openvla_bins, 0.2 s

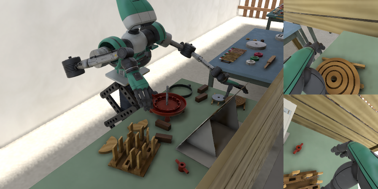R 6 27 1094, 4 86 51, 53 42 -74, 96, tips 15 -12 123, 21 106 124, 4 106 125, -13 107 122, -28 104 102. L 631 19 1651, 20 97 14, -96 22 -17, 96, tips 15 36 106, 21 -130 107, 4 -131 108, -12 -131 105, -31 -125 83. Base. Camera 1695, -3 -86 -52

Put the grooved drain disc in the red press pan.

128 128 128 128 128 128 255 128 128 128 128 128 128 128 128 128 128 128 128 128 128 128 128 135 131 128 128 128 255 128 128 128 128 128 128 128 128 128 128 128 128 128 128 128 128 128 128
